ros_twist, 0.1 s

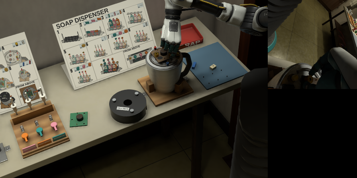R 418 -337 1004, 20 4 -98, -23 97 -1, 7, tips 17 32 124, 16 62 125, 7 45 63, -10 41 57, -22 42 51. Base. Camera 206 1011 2150, 19 -69 -70, -98 -20 -7

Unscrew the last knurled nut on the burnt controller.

twist: {linear: {x: -0.004, y: 0.000, z: 0.002}, angular: {x: 0.02, y: -0.01, z: -1.77}}
gripper: {position: 0.008}
thumb: {thumb_x: 0.000, thumb_y: 0.000, thumb_z: 0.000}
index: {index_x: 0.000, index_y: 0.000, index_z: 0.000}
middle: {middle_x: 0.000, middle_y: 0.000, middle_z: 0.000}
ring: {ring_x: 0.000, ring_y: 0.000, ring_z: 0.000}
little: {little_x: 0.000, little_y: 0.000, little_z: 0.000}
cmd_vel: {linear: {x: 0.000, y: 0.000}, angular: {z: 0.00}}
